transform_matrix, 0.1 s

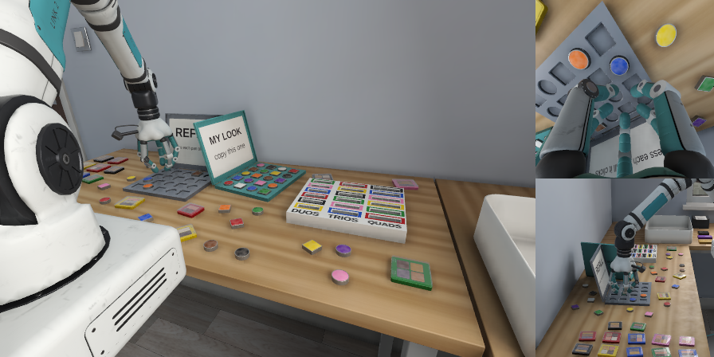R 591 297 48, 5 0 -100, 100 -3 5, 39, tips 0 -28 147, 26 -8 146, 16 22 146, -16 22 146, -26 -8 147. Base. Camera -74 -318 333, 86 33 -38, 34 -94 -4
matrix: 0.029 0.998 0.055 0.591 1.000 -0.029 -0.005 0.297 -0.003 0.055 -0.998 0.048; gripper: 0.039; thumb: 0.000 -0.028 0.147; index: 0.026 -0.008 0.146; middle: 0.016 0.022 0.146; ring: -0.016 0.022 0.146; little: -0.026 -0.008 0.147
base: 0.000 0.000 0.000

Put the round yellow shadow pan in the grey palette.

matrix: 0.038 0.999 0.027 0.572 0.999 -0.038 -0.002 0.350 -0.001 0.027 -1.000 0.048; little: -0.026 -0.009 0.147
